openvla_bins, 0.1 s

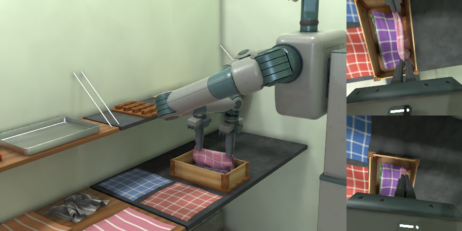R 127 154 2005, 2 92 40, 64 -32 70, 3. L 258 178 1897, 1 92 40, 64 -31 70, 8. Base. Camera 816, -4 -96 -27

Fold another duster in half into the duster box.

125 134 125 129 128 127 4 125 133 126 131 128 127 9 128 128 128
